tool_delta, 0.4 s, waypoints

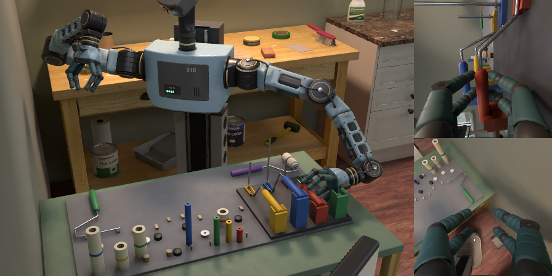R -420 609 1547, -17 85 -50, -95 0 31, 37, tips 19 -27 131, 19 27 131, -19 27 131, -19 -27 131. L 304 870 1311, -94 9 -32, 11 99 -2, 18, tips 19 14 131, 19 -20 131, -19 -17 130, -19 17 131. Base. Camera 950, -1 46 89, 100 1 0

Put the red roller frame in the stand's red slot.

R500500500t500501500i500500500m500500500r500500500 L500506500500500500485t499495498i500506497m500509497r500492497 B500500500
